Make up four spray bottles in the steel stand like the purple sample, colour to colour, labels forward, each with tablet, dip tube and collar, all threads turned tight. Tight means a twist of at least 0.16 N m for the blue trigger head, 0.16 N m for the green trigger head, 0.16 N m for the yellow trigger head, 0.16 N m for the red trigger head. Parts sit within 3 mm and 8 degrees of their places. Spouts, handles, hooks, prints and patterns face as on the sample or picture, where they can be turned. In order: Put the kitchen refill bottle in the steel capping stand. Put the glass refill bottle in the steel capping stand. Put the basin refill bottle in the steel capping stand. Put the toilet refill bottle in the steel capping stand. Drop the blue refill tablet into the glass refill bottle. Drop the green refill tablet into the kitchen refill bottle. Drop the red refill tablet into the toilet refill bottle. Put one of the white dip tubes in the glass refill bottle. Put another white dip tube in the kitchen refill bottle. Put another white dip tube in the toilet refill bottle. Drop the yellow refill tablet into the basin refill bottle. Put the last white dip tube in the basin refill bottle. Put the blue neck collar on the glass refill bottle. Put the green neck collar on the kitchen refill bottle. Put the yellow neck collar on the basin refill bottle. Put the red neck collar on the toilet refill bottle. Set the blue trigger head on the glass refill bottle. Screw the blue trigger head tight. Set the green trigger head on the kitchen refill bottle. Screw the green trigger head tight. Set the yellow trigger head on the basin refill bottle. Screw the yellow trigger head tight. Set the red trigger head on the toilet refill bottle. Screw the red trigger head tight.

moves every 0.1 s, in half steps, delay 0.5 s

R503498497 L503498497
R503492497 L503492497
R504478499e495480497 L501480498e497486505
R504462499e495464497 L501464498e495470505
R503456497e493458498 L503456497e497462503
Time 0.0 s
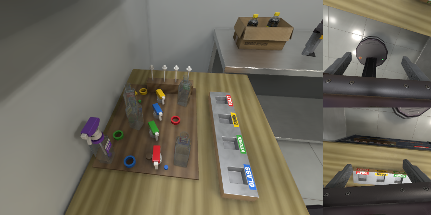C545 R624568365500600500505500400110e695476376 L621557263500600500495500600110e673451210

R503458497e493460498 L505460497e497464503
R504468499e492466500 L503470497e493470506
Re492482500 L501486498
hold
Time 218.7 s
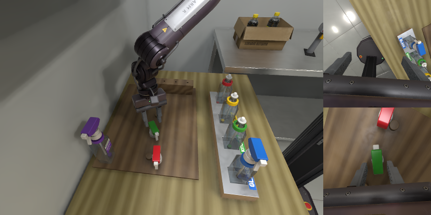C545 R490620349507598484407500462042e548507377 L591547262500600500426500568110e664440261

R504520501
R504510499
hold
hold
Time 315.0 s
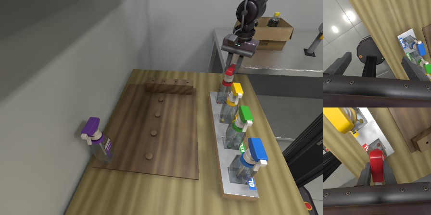C545 R569590392500600500434500575024e613473429 L591547262500600500426500568110e664441261

R502500501500604500500
R502500501500604502500e505520505
R502500501500604502500
R502500501500602500500e505522505
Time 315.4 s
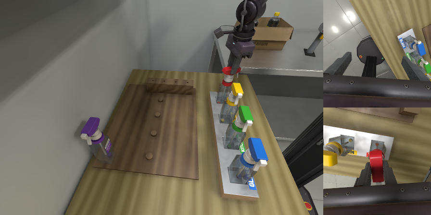C545 R570590391500600500507500600024e615477431 L591547262500600500426500568110e664441261

R502500501502602500500
R502500501502600500500e506520507
R502500501502582500500
R504500501502560500500
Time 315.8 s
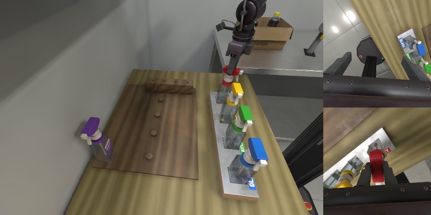C545 R569590391500600499583500556024e617481432 L591547262500600500426500568110e664441261

R505500503502532500500
R505500503500510500500
hold
R502500501502500500500
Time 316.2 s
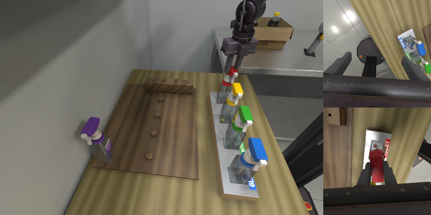C545 R569590391500600499600500497024e619485433 L591547262500600500426500568110e664441261

hold
hold
R504500501502500500514
hold
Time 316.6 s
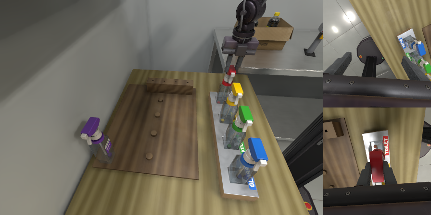C545 R569590391500600499599500483024e620485433 L591547262500600500426500568110e664441261

hold
hold
hold
R502498501
hold
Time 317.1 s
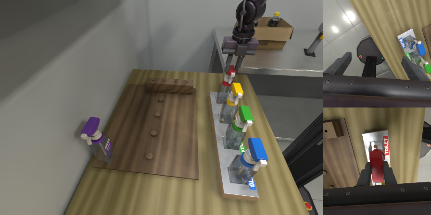C545 R569590391500600500598500483024e619486433 L591547262500600500426500568110e664441261

hold
hold
R502476500500484500500
R502456500500462500500e516488500
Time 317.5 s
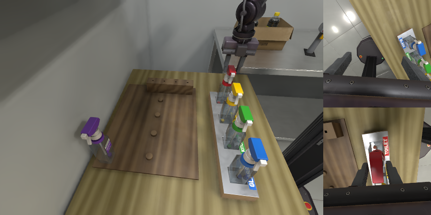C545 R569590392500600500598500483038e619485434 L591547262500600500426500568110e664441261

R506468500500434500500e512488499
R506490499498408500500e497486497
R502498501500396500500e493482498
R500500502500394500500
R502500500500394500500e491484496
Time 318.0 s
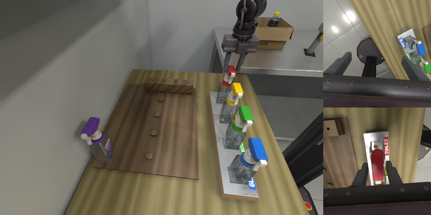C545 R569586392500600500600500497038e621484433 L590547262500600500426500568110e664441261

R504498499498396500500
R504498499498396500500e493484496
R504498501500394502500
R504498501500394502500e490486494
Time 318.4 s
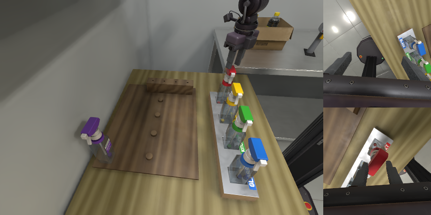C545 R569585392500600500575500566038e620480432 L591547262500600500426500568110e664441261

R502498500500396500500
R502498500500396500500e490484494
R502500500500394500500
R504498501500394500500e490486494
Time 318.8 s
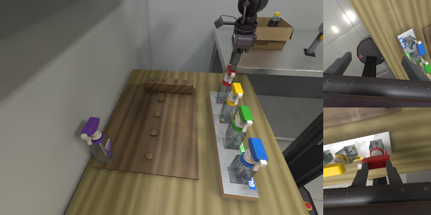C545 R569585392500600500503500600038e619476431 L591547262500600500426500568110e664441261

R504502501498400500500
R504522501498424500500
R504538499500452500500
R502528500500476500500
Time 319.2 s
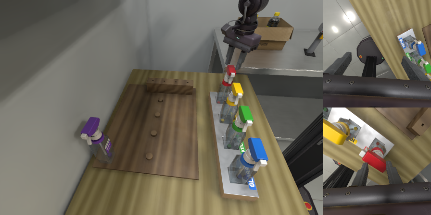C545 R569585392500600500430500571038e617472429 L590547262500600500426500568110e664441261

hold
hold
hold
hold
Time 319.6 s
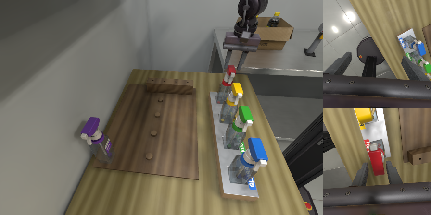C545 R570589392500600500402500520038e612471429 L591547262500600500426500568110e664441261

hold
R502500501500500500462
hold
hold
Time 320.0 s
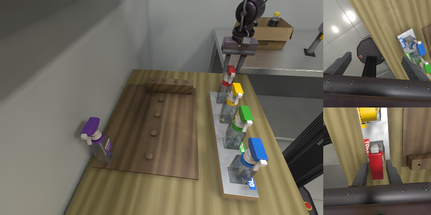C545 R569590392500600500401500517038e611471429 L591547262500600500426500568110e664441261

hold
hold
hold
hold
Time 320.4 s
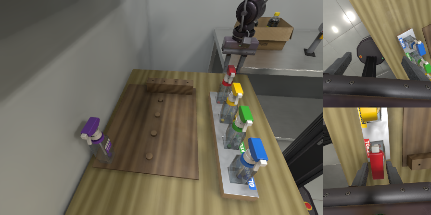C545 R569591392500600500401500517036e611471429 L590547262500600500426500568110e664441261

hold
R502498500500516500500e501510504
R502500500500538500500
R502500500500566500500
R504500499500590500500e506520509
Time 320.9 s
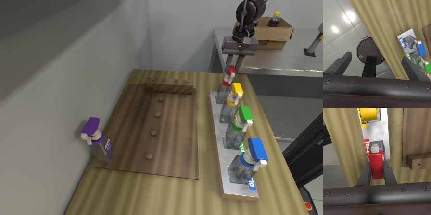C545 R569591392500600500401500517024e611471429 L591547262500600500426500568110e664441261

R502500500500600500500
R502500501500602500500e508520508
R502500501500602500500
R502500501502604501500e506520507
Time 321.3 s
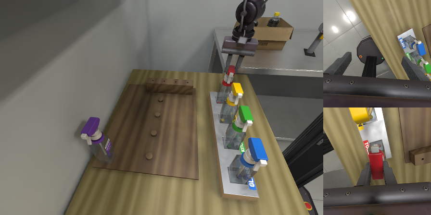C545 R569591392500600500411500545024e612473429 L591547262500600500426500568110e664441261

R502500501502604500500
R502498501500602500500e508520506
R504498501500602500500
R504498501502602500500e501520506
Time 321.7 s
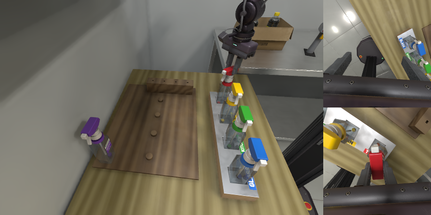C545 R569591392500600499468501595024e615477431 L591547262500600500426500568110e664441261

R504498501502604500500
R502498501502604500500e501520506
R502498501502602500500
R504498501502600500500e501518504
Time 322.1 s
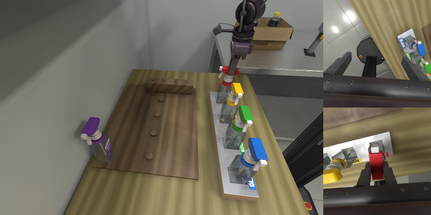C545 R569591392500600499554500584024e617481432 L590547262500600500426500568110e664441261

R504498501502582500500
R504498501500560500500
R504498501500532500500
hold
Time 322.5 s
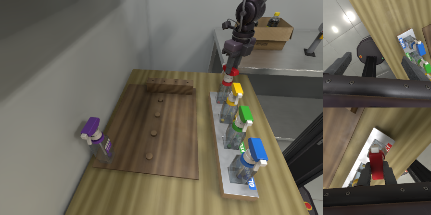C545 R569591392500600500595500530024e619485434 L591547262500600500426500568110e664441261

hold
R502498500502500500514
hold
hold
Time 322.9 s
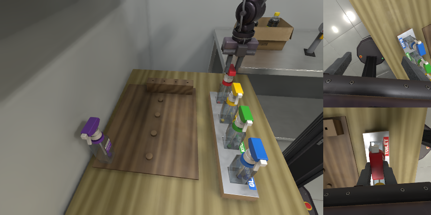C545 R569591392500600499599500484024e620487434 L591547262500600500426500568110e664441261

hold
hold
hold
hold
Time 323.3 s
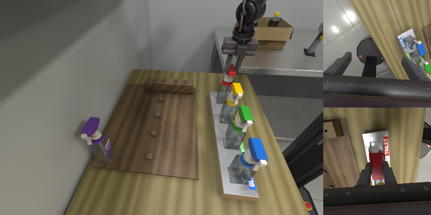C545 R569591391500600500599500483024e619487434 L591547262500600500426500568110e664441261

hold
R504476501500484500500e513498501
R504456501500464500500e516492498
R504468501500434500500e508484498
R504490499500408500500e493482498
R502498500500398500500e489484497
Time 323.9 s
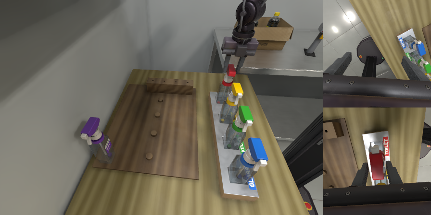C545 R569591392500600500599500484038e619487434 L591547262500600500426500568110e664441261

R500500500498394500500
R502500501500394500500e491484496
R502498501500396502500
R504498499498394500500e493484496
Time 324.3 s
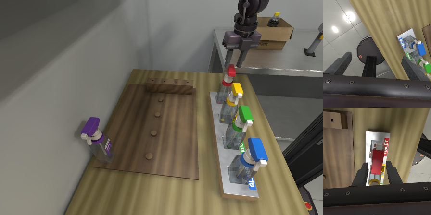C545 R570585392500600500598500522038e622484433 L591547262500600500426500568110e664441261

R504498499500394500500
R504498501500396500500e488488495
R502498500500396500500
R502498500498394500500e492484494
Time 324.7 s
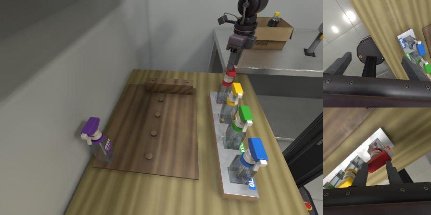C545 R569585392500600500551500586038e620480432 L590547262500600500426500568110e664441261

R504500501498394500500
R504498501500396502500e490484492
R504502499500400502500
R504522499500422500500e475500498
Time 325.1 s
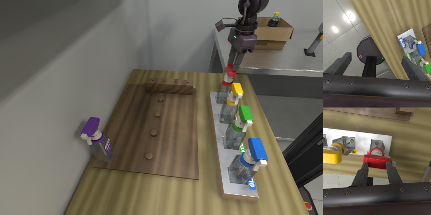C545 R569585392500600500473500596038e618476431 L591547262500600500426500568110e664441261

R502538501500452500500e468514502
R500528502500478500500
R502508501500494500500
hold
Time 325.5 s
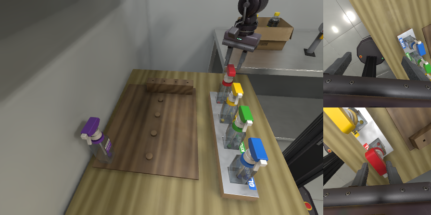C545 R569585392500600500412500547038e617472429 L591546262500600500426500568110e664441261

hold
hold
hold
R502500501500500500462
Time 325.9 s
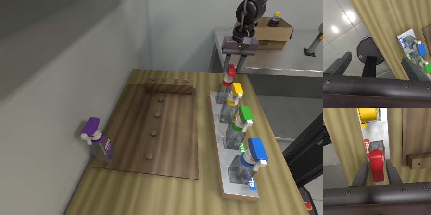C545 R569591392500600500401500517038e612474430 L590547262501600500426500568110e664441261

hold
hold
hold
hold
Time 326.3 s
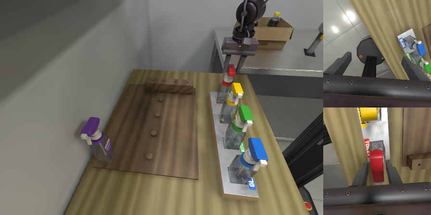C545 R570591392500600500401500517038e613474430 L591547262500600500426500568110e664441261

hold
hold
hold
R502498500500516500500
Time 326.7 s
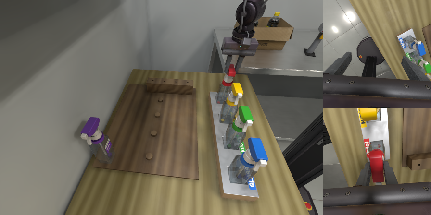C545 R569591392500600500401500517024e612474430 L590547262500600500426500568110e664441261

R502500500500536500500
R502500500500566500500e504516507
R504500499500592500500
R502500500500600502500e508520508
R502500501500602502500
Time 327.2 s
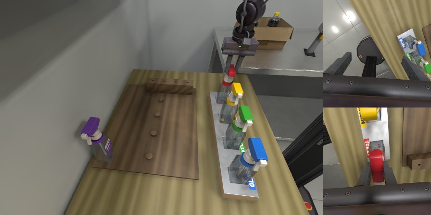C545 R569591392500600500402500522024e612474430 L591547262500600500426500568110e664441261

R502500501500604500500e506520507
R502500500500602500500
R502500500500602502500e508520506
R502500501500602502500
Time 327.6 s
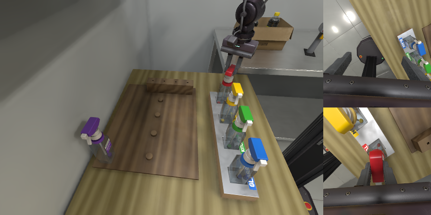C545 R570591392500600500434500575024e614477431 L591547262500600500426500568110e664441261

R502498501500604502500e509522504
R502498501502604500500
R502498501502602500500e503520505
R502498501502602501500
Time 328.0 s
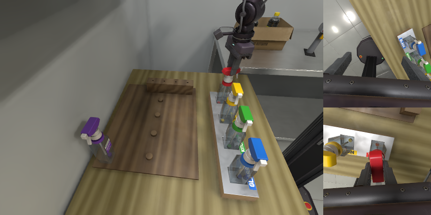C545 R570591391500600500507500600024e616481433 L591547262500600500426500568110e664441261

R502498501502604500500e503520505
R504498501502600500500
R504498501502582501500
R504498501502560500500e499512502
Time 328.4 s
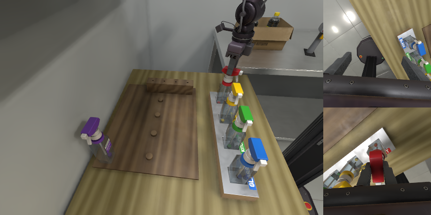C545 R569591391500600499576500565024e619486434 L590547262500600500426500568110e664441261

R502498501500534500500
hold
hold
R504498501500502500518
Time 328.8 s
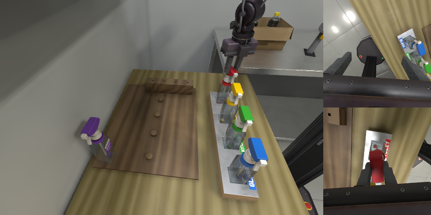C545 R569591391500600500600500499024e620489434 L591547262500600500426500568110e664441261

hold
hold
hold
hold
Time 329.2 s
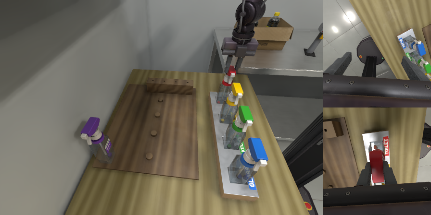C545 R569591391500600499599500484024e621490434 L591547262500600500426500568110e664441261

hold
hold
hold
R502488501
R502474501e497478495
